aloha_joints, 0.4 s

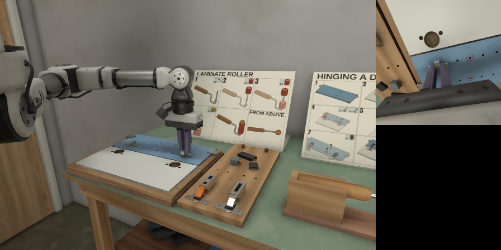R joints -44 92 89 115 88 89 108, 672 -109 42, 0 0 -100, -1 100 0, 11. Torso joints 629. Base. Camera 65 -495 344, 81 50 -30, 51 -86 -4
[-0.760, 1.608, 1.562, 2.007, 1.529, 1.561, 1.888, 0.10, 0.629, 0.000, 0.000, 0.000]

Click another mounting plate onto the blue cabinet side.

[-0.760, 1.603, 1.570, 2.007, 1.537, 1.555, 1.887, 0.00, 0.629, 0.000, 0.000, 0.000]
